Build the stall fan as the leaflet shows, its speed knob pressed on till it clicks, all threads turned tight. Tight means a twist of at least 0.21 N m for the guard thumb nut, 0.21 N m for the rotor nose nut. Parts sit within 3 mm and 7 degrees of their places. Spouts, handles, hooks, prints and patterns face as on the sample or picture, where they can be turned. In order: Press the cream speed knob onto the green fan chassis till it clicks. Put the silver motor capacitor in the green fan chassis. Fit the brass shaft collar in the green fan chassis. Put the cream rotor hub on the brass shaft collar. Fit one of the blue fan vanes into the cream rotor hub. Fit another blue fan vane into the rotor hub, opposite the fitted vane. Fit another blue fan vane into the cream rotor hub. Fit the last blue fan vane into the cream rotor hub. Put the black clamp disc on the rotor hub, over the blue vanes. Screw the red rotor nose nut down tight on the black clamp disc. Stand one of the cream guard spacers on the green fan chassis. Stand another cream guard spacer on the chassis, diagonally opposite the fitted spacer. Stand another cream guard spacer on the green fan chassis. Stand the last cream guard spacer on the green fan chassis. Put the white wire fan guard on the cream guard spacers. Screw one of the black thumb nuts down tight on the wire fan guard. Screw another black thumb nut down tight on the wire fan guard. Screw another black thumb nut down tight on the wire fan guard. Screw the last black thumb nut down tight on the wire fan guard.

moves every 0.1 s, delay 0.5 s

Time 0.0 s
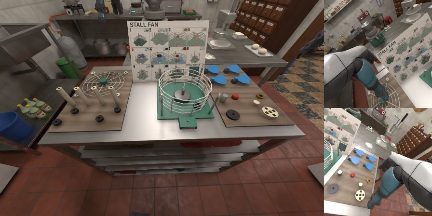C550 R616535327500600501514499599119t521486652i530630654m506630655e665550226 L452519385500600500487500401119t522514652i530370654m506370654e363523307 E508549

hold
R500497500e500496499 L500497500e503504504
R500490499e500488497 L500489499e509508508
R500482499e500480496 L501481499e513505510
R500476499501500500500e500474496 L501475499501500500500e515499510
R500472499e499475501 L501472499e517496511
R500473500e499478503 L500473500e516494509
R500478501e499480502 L500478501e512491506
R500483501e499482499 L501484501500500501500e509491504
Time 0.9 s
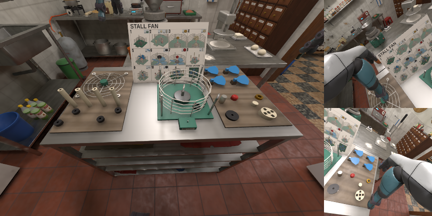C550 R616535327500600501514499599119t521486652i530630654m506630655e665551226 L452518386501600500487500401119t522514652i530370654m506370654e365527309 E508549

R500483500e499481498 L501483500e510491504
R500481500e499478498 L501480500e512492505
R500483500e500478497 L500483501e512494505
R500491501499500500500e500483495 L501492501e512501505
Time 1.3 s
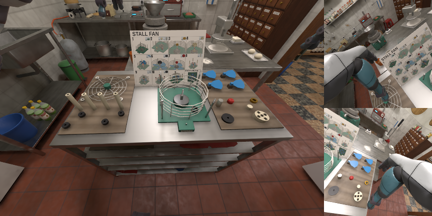C550 R616533330500600501514498599119t521486652i530630654m506630655e665549229 L452516388501600501487501401119t522514652i530370654m506370654e372535316 E508549

Re500493497 L500499501499501501500e509506504
hold
hold
hold
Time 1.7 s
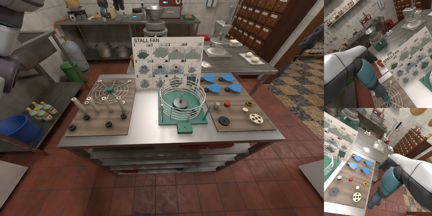C550 R616534332500600501514499599119t521486652i530630654m506630655e665550231 L453517390501600501487501401119t522514652i530370654m506370654e376540319 E508549

hold
B499499504
B497498515
B493495533
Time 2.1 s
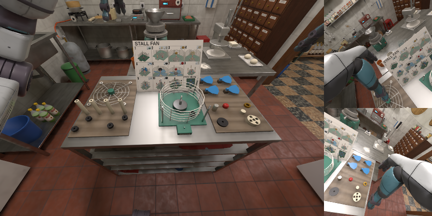C550 R616536333500600500514500599119t521486652i530630654m506630655e665549230 L453519391500600500487500401119t522514652i530370654m506370654e380544321 E508549

B489492550
B486490561
B486489566
B486489565
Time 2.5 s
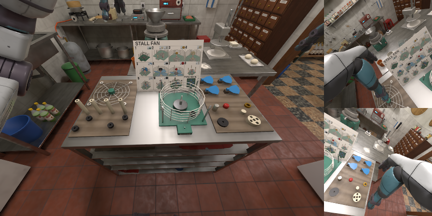C550 R616536333500600501514499599119t521486652i530630654m506630655e665549229 L453519391500600500487500401119t522514652i530370654m506370654e380544322 E508549

B488491558
L502501501 B490493544
B494495528
hold
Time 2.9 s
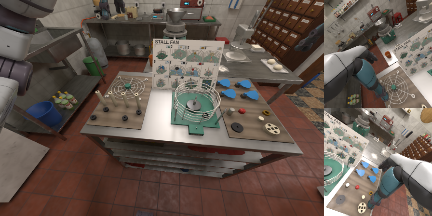C550 R616536333500600500514500599119t521486652i530630654m506630655e666549227 L452519391500600500487500401119t522514652i530370654m506370654e383544325 E508549

hold
hold
hold
hold
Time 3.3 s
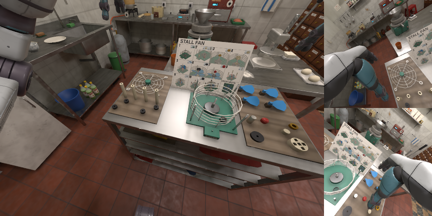C550 R616535333500600500514500599119t521486652i530630654m506630655e666549229 L453519391501600500487500401119t522514652i530370654m506370654e381544323 E508549

hold
hold
hold
hold
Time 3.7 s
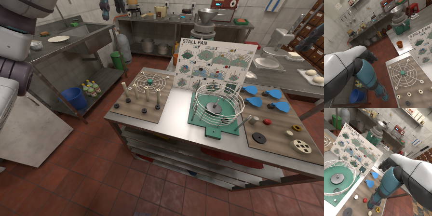C550 R616536333500600500514500599119t521486652i530630654m506630655e665549230 L453519391500600500487500401119t522514652i530370654m506370654e380544321 E508549

E488499
E462495
E427491
E397488
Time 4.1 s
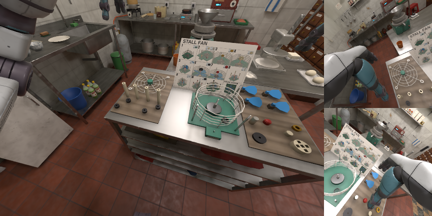C550 R616535333500600501514499599119t521486652i530630654m506630655e665549230 L453519391500600500487500401119t522514652i530370654m506370654e380544322 E508549

E381486
E383487
E405489
E440493
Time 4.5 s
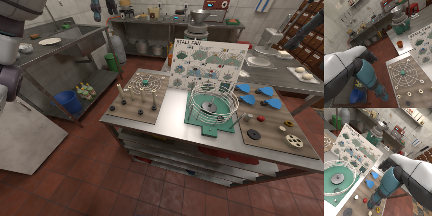C549 R608536342500600501506499600119t521486652i530630654m506630655e665549244 L440519387500600500495500400119t522514652i530370654m506370654e373544312 E503549

hold
hold
hold
hold
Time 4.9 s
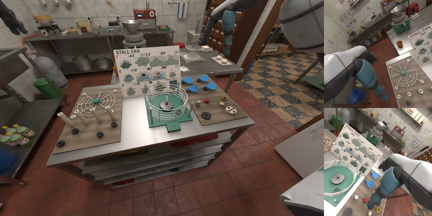C546 R545537379500600501459499591119t521486652i530630654m506630655e640550318 L375520341500600500541500409119t522514652i530370654m506370654e350545244 E476546

hold
hold
hold
Li499500500m500508500
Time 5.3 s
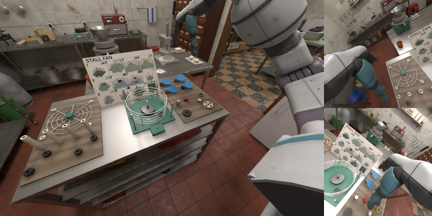C545 R522537384500600501446499584119t521486652i530630654m506630655e626550338 L360521321500600500554500416119t522514652i530370654m506370654e350545222 E467545

Li496500500m500532494
Li494500499m501561471
Li493500499m502563446
Lm502538453
hold
Lm501503491
Lm501501493
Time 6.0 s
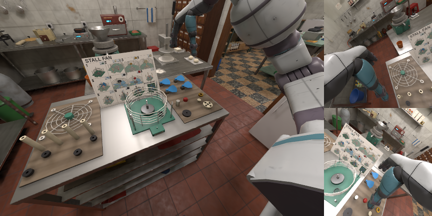C545 R522537384500600501446499584119t521486652i530630654m506630655e625550338 L360521321500600500555500416111t522514652i527371654m506393651e350545221 E467545

hold
Lm500500497
hold
hold
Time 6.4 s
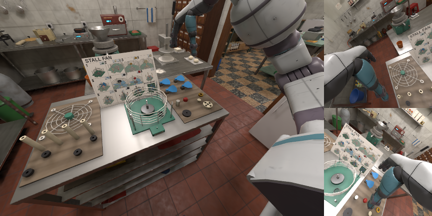C545 R522537384500600501446499584119t521486652i530630654m506630655e625550338 L360521321500600500555500416086t522514652i522370653m508445599e350545221 E467545

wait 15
R501494500500503500500t500503501i500497501m500497500 L499495496500502500500t500497501i500511502e497492491
R503491500500506500500t500506501i500493501m500493500 L497493489500504500500t500493501i500514502e493485478
R510505500500511500500t500510501i500490501m500490500 L492503475500505500500t500491501i500515501e488485453
R517524500500515500500t500511500i500490500m500489500 L488519463500507499500t500490500i500511500e487492434
R522534500500517500500t500510500i500491500m500489500 L487526455501508499500t500490500i500510500e490503426
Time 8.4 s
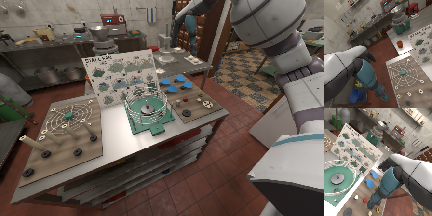C545 R522537384500600501446499584119t521486652i530630654m506630655e625550338 L360521321500600500555500416085t522514652i522370653m509446593e350545221 E467545

R525538500500518500500t500510500i500491500m500489500 L487529453501509499500t500489500i500510500
R525540501500519499500t500510500i500490500m500489500 L487531453500509499500t500489500i500511500
R524540503500519499500t500511500i500490500m500490500 L486531454500509499500t500489500i500511500
R524540503500519500500t500511500i500490500m500490500 L486530454500508499500t499489500i500511500
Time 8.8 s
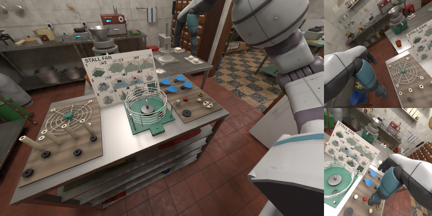C545 R524538384500600500456500590105t522495653i530620655m506622654e626550337 L357521314499600499549500413069t522505653i522386654m509446593e347541211 E467545

R525540501500519500500t500511500i500489500m500489500 L486529454500508498500t500489500i501511500
R525539500500519500500t500510500i500489500m500489500 L487527455500508499500t500489500i501510500
R524539501500518499500t500509500i500489500m500489500 L488526460500508499500t500490500i500504500
R524540503500518499500t500509500i500493500m500490500 L491522470500506499500t500490500i500504500
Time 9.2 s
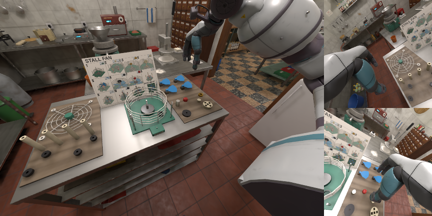C545 R534555385500600500482500598079t522508653i530608655m506607654e640545326 L352533295499600500537500407049t522492653i522400654m509446593e344544183 E467545

R525541503500519499500t500509500i500494500m500495500 L493517480500504499500t500499500
R525541502500519500500t500501500m500499500 L496512489500503500500t501489498i502516497m500500497
R524540502500518500500t501512497i500488497m500495498 L498509495t500499500i500501500m500500499
R522536501500517499500t500501500i500498500m500498500 L500506499t500497501m500500501
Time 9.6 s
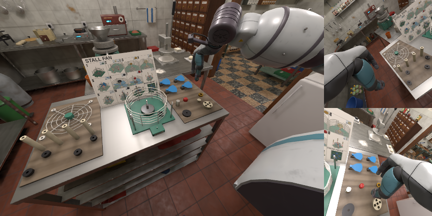C545 R545572385499600500509500600053t522521653i530594655m506594655e649535316 L346545276499600501526501403029t522479653i523413654m509446593e349545153 E467545

R520532501501515499500t500504500i500497500m500498500 L499504500t500493499i500503499m499500500
R514526501501512499500t501512497i500493498m500496499 L499503500500501499500t500499500i500497501m500500501
R508518501500508499500t500499500i500502500m500501500 L500501500
R503512500500505500500t499495501i500505501 L500500500500500500500
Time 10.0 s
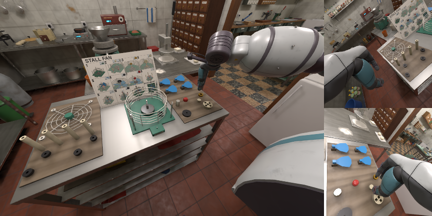C545 R556589386499600499536501593038t522528653i530586655m506587654e651530312 L344552268500600501520501402015t522469652i524422653m509446591e355540137 E467545

R502508500500504500500m500503501
R500505500
R500503500
hold
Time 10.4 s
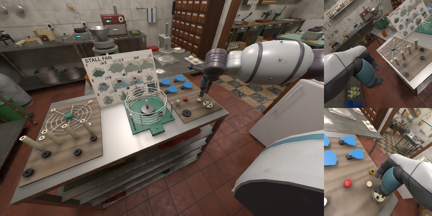C545 R563601386499600500554500584021t522539651i530578653m506583653e651530312 L344553268501600501519501402014t522466653i523419654m508446592e355539135 E467545

hold
R499500500
hold
hold
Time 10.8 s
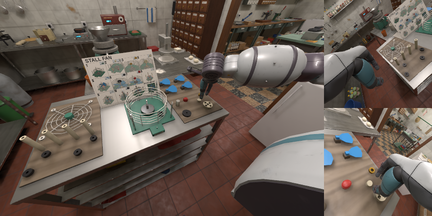C545 R563605386499600500558500581033t521531653i530585655m506585654e651533313 L344553268500600501519501402018t521469653i523416655m509446593e355539135 E467545

hold
hold
R497506503500501500500
R493513506
R491520507
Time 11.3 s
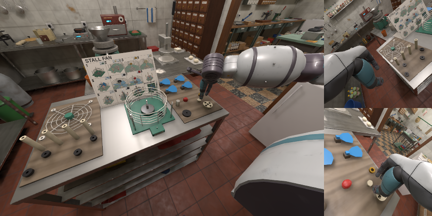C545 R563605386499600500558500582034t521531653i530585655m506585654e651533313 L344553268500600501519501402018t521469653i523416655m509446593e355539135 E467545

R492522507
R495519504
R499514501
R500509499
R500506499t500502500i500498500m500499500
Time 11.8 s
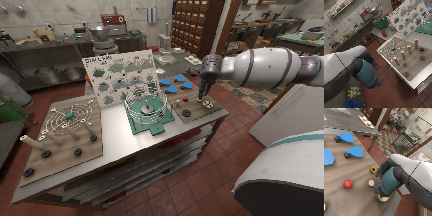C545 R562607388499600500558500581034t521531653i530585655m506585654e649537315 L344553268500600501519501402018t521469653i523416655m509446593e355539136 E467545

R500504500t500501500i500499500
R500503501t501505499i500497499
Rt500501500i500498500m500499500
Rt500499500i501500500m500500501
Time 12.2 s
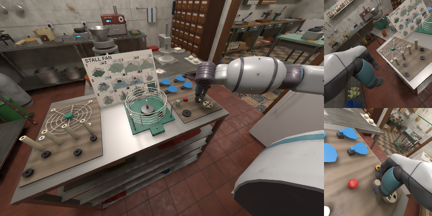C545 R560615389499600500558500581034t521531653i530585655m506585654e647543317 L344553268500600501519501402018t521469653i523416655m509446593e355539135 E467545

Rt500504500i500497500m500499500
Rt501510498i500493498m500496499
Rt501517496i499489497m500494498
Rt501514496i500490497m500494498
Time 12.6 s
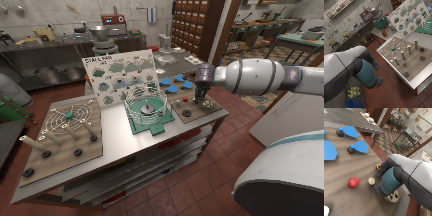C545 R560617389499600500559500581031t521533653i530583654m506585654e647544317 L344553268500600501519501402018t521469653i523416655m509446593e355539135 E467545

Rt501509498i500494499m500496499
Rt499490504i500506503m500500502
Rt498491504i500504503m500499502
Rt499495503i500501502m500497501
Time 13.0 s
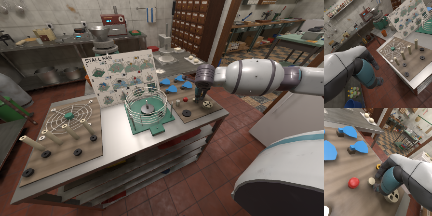C545 R560617389499600500559500581019t522540652i530578653m506582654e647544317 L344553268500600501519501402018t521469653i523416655m509446593e355539136 E467545

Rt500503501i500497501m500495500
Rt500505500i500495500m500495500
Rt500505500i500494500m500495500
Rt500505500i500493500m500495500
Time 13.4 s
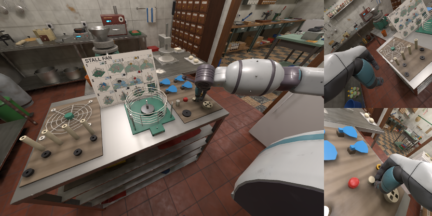C545 R560617389499600500559500581011t522545652i530574654m506578654e647544317 L344553268500600501519501402018t521469653i523416655m509446593e355539136 E467545

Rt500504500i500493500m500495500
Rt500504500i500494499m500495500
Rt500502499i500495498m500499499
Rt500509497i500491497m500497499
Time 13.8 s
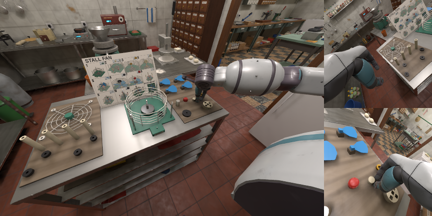C545 R560617389499600500559500581006t522545653i530572655m506573655e647544318 L344553268500600501519501402018t521469653i523416655m509446593e355539136 E467545

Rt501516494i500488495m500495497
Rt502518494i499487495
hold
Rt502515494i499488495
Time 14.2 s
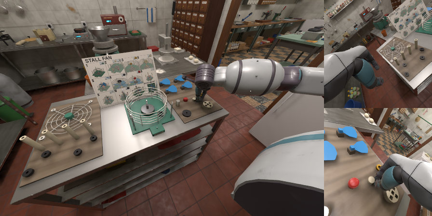C545 R560617389499600500559500581000t522550654i530566655m506567655e647544317 L344553268500600501519501402018t521469653i523416655m509446593e355539136 E467545

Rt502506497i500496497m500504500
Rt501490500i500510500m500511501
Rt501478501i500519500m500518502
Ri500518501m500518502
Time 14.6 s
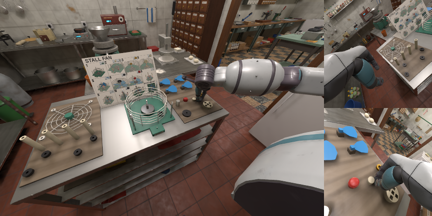C545 R560617389499600500559500581000t521553652i530565655m506563652e647544317 L344553268500600501519501402018t521469653i523416655m509446593e355539136 E467545

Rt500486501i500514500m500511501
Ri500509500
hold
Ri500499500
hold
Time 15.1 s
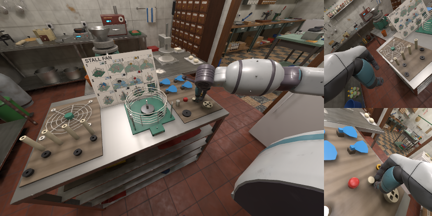C545 R560617389499600500559500581017t522540653i530577654m506578654e647544317 L344553268500600501519501402018t521469653i523416655m509446593e355539135 E467545

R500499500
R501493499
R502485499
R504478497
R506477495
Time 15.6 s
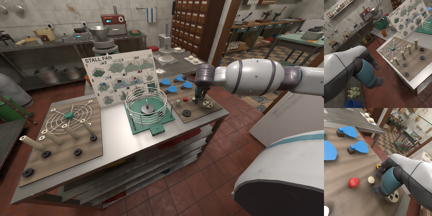C545 R560617389499600500559500581035t521531653i530588654m506585654e647544317 L344553268500600501519501402018t521469653i523416655m509446593e355539136 E467545

R507481495
R506488495
R505492497
R503495498
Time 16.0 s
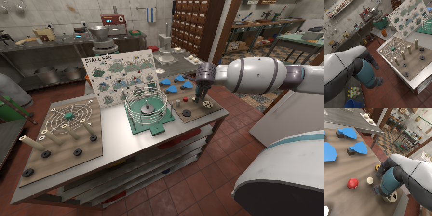C545 R560614389499600500558500581034t521531653i530586654m506585654e648542317 L344553268500600501519501402018t521469653i523416655m509446593e355539135 E467545

R502497499
R501498499
R501499499
hold
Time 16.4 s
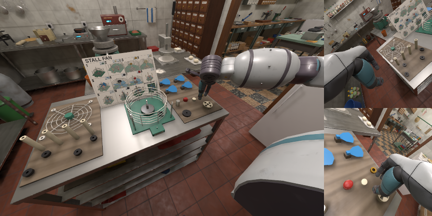C545 R563606387499600500559500581034t521531653i530585654m506585654e650535314 L344553268500600501519501402018t521469653i523416655m509446593e355539136 E467545

hold
hold
hold
hold
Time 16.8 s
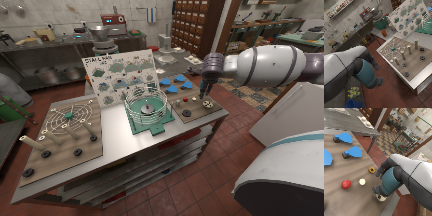C545 R564605386499600500559500581034t521531653i530585654m506585654e651533313 L344553268500600501519501402018t521469653i523416655m509446593e355539135 E467545

hold
R499501501
R495502502
R483506508
R472510514
R472516514499500499500e478546524
R479520510e483531517
